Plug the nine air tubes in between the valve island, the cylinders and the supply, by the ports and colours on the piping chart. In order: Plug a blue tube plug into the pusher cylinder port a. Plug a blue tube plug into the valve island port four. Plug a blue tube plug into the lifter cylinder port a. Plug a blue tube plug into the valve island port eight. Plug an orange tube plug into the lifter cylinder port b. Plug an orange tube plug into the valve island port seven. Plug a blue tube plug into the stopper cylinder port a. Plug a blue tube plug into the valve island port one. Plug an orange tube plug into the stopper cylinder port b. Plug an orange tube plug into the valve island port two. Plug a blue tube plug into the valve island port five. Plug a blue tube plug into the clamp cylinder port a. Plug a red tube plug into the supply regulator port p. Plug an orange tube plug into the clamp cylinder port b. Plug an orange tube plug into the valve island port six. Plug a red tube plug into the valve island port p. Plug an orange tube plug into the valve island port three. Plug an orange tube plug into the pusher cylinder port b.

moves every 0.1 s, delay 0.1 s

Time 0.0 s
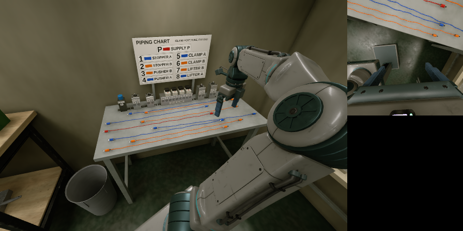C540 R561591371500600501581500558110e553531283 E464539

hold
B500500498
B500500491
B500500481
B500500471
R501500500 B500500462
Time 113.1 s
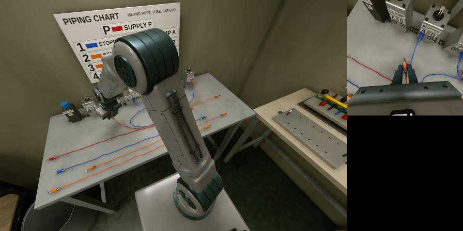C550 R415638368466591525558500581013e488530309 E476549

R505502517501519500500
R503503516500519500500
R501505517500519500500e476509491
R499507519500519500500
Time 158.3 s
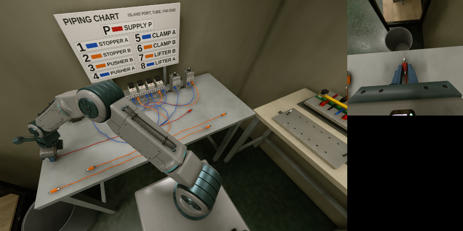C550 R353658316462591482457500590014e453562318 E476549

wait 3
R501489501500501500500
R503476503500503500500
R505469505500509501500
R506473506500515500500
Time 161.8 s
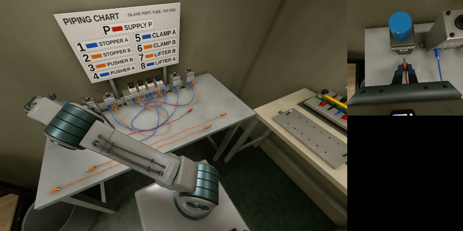C550 R359646364482591538590500543013e442566299 E476549

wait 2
R500500500
hold
R500500501
R499500505
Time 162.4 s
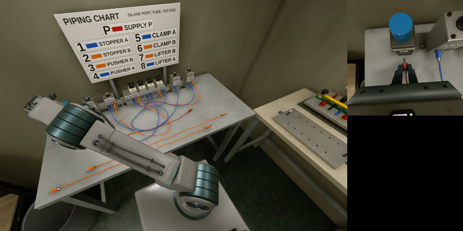C550 R359646365482591538590500543013e442567299 E476549

R498501508499501500500
R497502509
R497502506
R498502505
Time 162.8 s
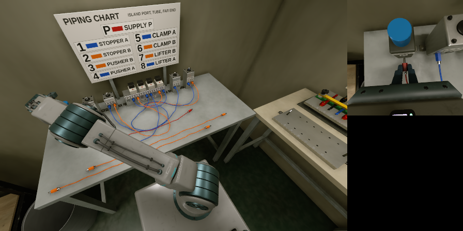C550 R358647367482591538591500542013e441569302 E476549

R498501505
R498500505
R497500507
R498501506
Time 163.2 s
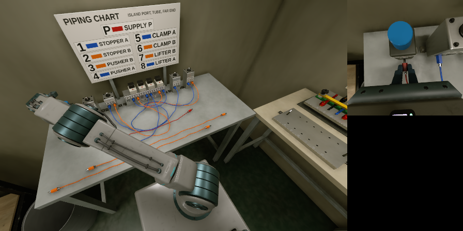C550 R357647369482591537591500542013e440571303 E476549

R499501504
hold
hold
R499501505
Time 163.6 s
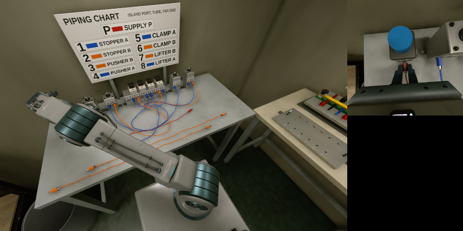C550 R357647370482591537591500542013e440572304 E476549

R498500507
R496500510
R496500511
R495501511
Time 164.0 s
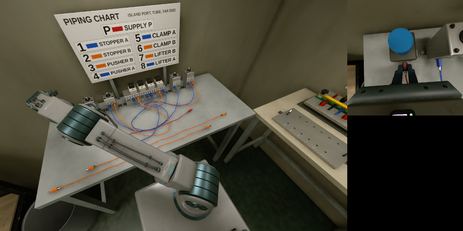C550 R356647372483592537591500542013e440574306 E476549

R496500509
hold
hold
R498501505
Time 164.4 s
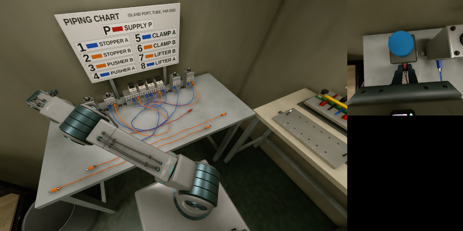C550 R356647372484592536591500542013e439575307 E476549

R499501502
R498501505
R497500509
R496500511
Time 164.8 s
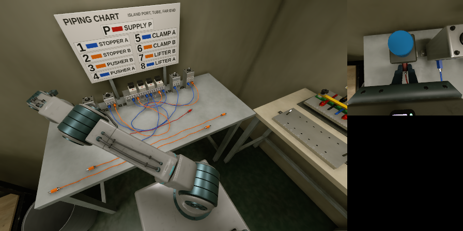C550 R356647372483591537591500542013e440574306 E476549

R495500511
R495500512
hold
hold
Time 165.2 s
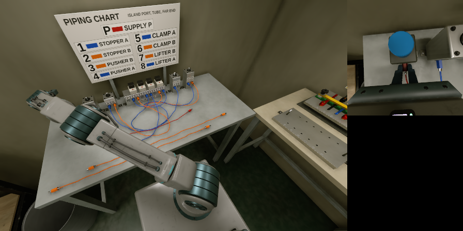C550 R356647372484592536591500542013e439576308 E476549

R498500506
R500500502
R500500500
R501500501
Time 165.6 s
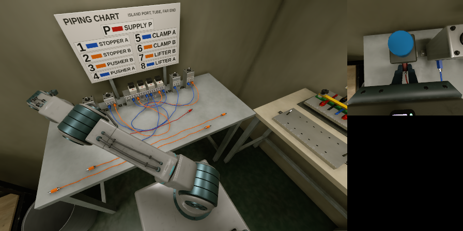C550 R356647371482591537591501542013e440574306 E476549

R501500500501500500500
hold
R501500500
hold
R500500500500500500510
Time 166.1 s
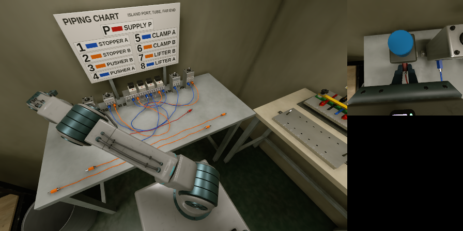C550 R356647371482591538590500543013e440573305 E476549

R500500500500500500507
R500498500
R502491496
R505482489500500500504
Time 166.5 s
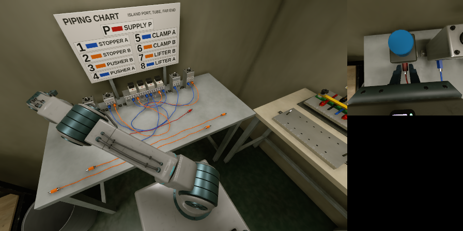C550 R356647371482591538590500543020e440573305 E476549

R507477475500498500500e508474478
R507478463500495500500
R507484459500489499500
R508491462500483499500
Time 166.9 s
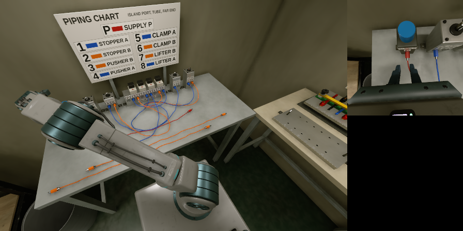C550 R359638360480591537588501547024e444563298 E476549

R508497466500481500500
R507498466500480500500
R507499468500480500500
R508500469499481500500
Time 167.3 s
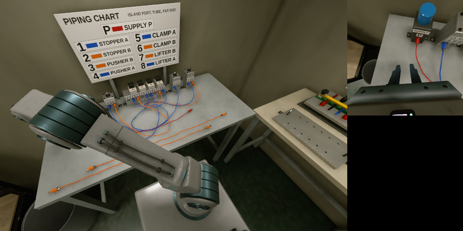C550 R362636345471591530572500570024e451551292 E476549

R509501468499481500500
R508501467500480500500
R508501466500480500500
R508501467500480500500
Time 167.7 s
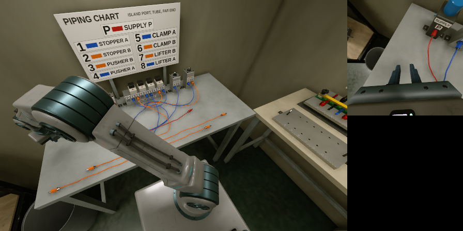C550 R365637332463591521549500587024e459543291 E476549

R509501467500480500500
R510501468499480499500
R509501467499481500500
R509501468500481500500
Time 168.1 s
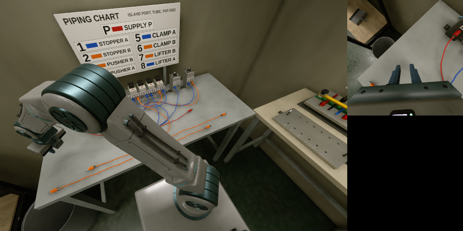C550 R369637318459591510523500597024e465539293 E476549

R509501467500480500500
R510501467499480500500
R510501467499480500500
R509502467500480500500
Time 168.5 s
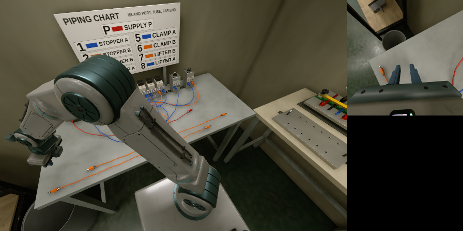C550 R373637304458590498495500600024e470536296 E476549

R509504467500480500500
R508506468500481500500
R507511467499484499500
R505516467499487499500
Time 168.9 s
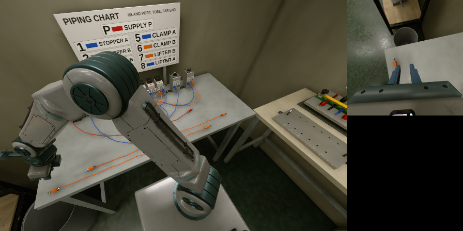C550 R376639290460590487467499594024e472535298 E476549

R502519476500492500500
R499516486
R498512495500499500500
R499508498
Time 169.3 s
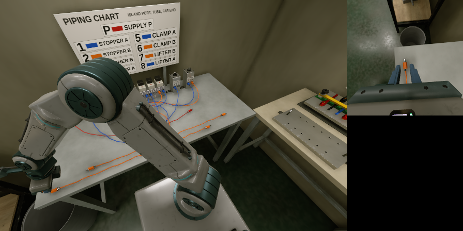C550 R376646282461591483458500591024e468538299 E476549

R499504500
R499502500
R499501500
R500501500
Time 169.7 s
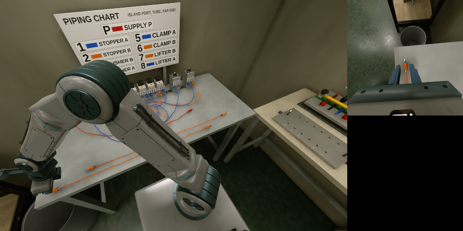C550 R376648281462591482458500591024e467539299 E476549

hold
hold
R500510500
R500519500
R501521500
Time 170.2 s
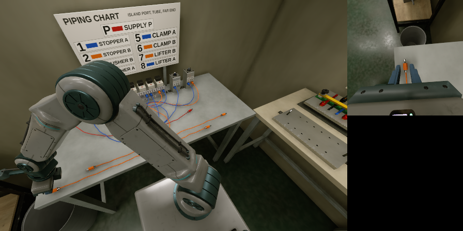C550 R376650281462591482458500591024e466540299 E476549

R501515500
R501510500
R500507500
hold
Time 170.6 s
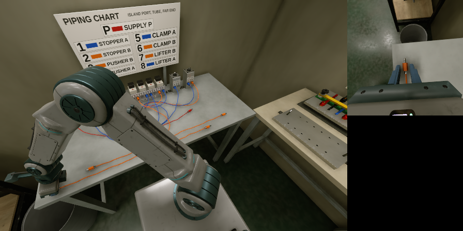C550 R376657281462591482458500591024e462543300 E476549

hold
R500500501500500500476
hold
hold
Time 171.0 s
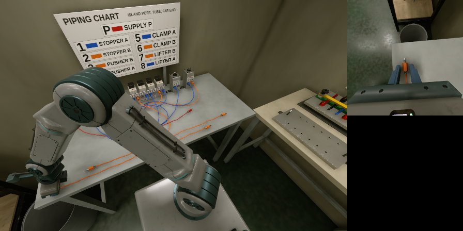C550 R376657281462591482458500591014e462543300 E476549

hold
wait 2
R503488501
R507474504500501500500
R511463511500507500500
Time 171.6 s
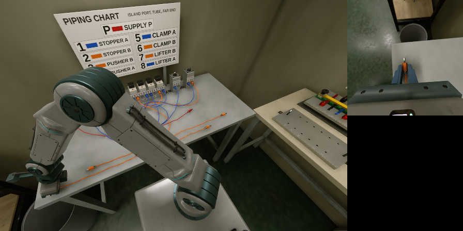C550 R377656282462591482458500591013e463542300 E476549

R512461519500513500500
R510468526500517500500
R509479531500519500500
R507489534500519500500
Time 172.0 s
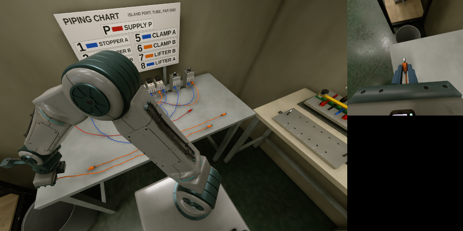C550 R381641289459591489473500596013e474533297 E476549

R506495536500520500500
R506498537500520500500
R506499537500520500500
R506500538500519500500
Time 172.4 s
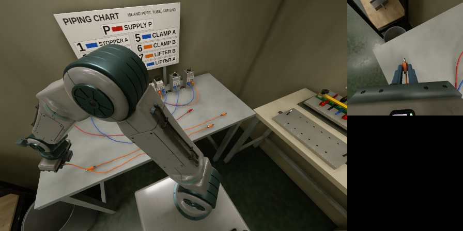C550 R384638303458591500501500600013e478531294 E476549

R506500538501519500500
R506500537501519500500
R505499537500520500500
R505499538500520500500
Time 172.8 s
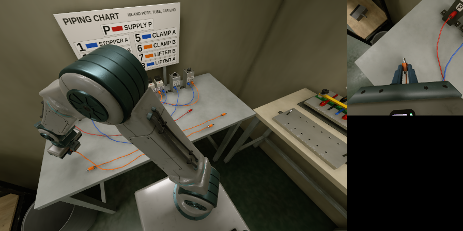C550 R386638319459590512528500596013e477531292 E476549

R505499538500520500500
R506499537501520500500
R506499537501519500500e487506494
R506500537500519500500
